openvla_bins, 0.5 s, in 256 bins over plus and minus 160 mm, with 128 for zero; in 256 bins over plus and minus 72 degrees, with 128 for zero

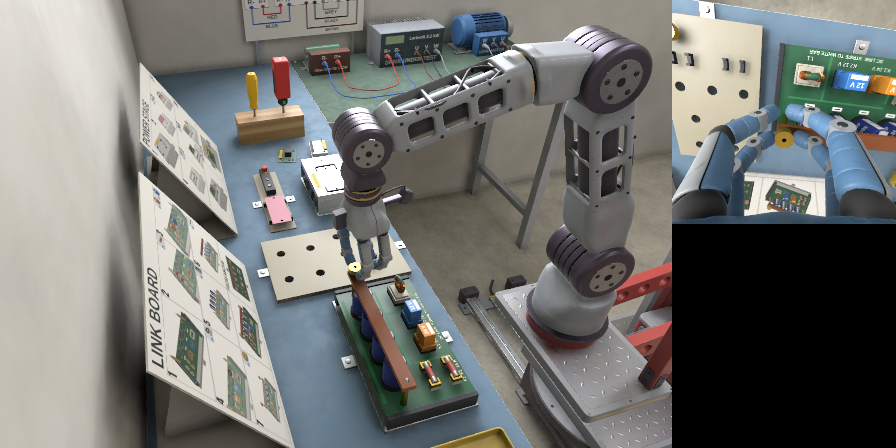R 51 69 906, 6 76 64, 43 56 -70, 6, tips 18 -12 145, 18 10 144, -18 18 147, -18 -18 147. Base. Camera 715, 0 -79 -62

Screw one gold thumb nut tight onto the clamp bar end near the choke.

125 137 117 128 211 193 28 128 128 128 128 128 128 128 126 129 128 130 128 128 128 128
